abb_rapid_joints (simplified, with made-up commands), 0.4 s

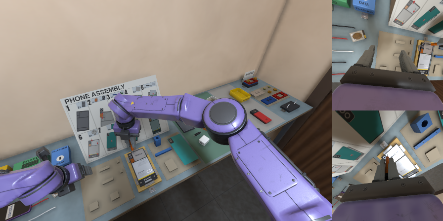R joints 100 -1 64 58 88 88 45, 570 35 893, 0 0 -100, -30 -95 0, 11. L joints 141 55 26 136 47 57 85, 455 225 909, 49 -3 -87, 22 -96 15, 70. Torso joints 727. Base. Camera 131 -18 1450, 73 -17 -66, -22 -97 0
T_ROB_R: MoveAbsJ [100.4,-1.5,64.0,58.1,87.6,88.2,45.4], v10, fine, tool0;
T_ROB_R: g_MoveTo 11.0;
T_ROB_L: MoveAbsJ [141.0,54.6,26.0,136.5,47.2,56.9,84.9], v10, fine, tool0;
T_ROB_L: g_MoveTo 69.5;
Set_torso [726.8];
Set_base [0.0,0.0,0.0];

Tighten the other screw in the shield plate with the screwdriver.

T_ROB_R: MoveAbsJ [99.9,-0.7,64.9,59.2,86.1,88.2,105.4], v20, fine, tool0;
T_ROB_R: g_MoveTo 0.0;
T_ROB_L: MoveAbsJ [140.9,54.5,26.0,136.3,47.3,56.9,84.8], v10, fine, tool0;
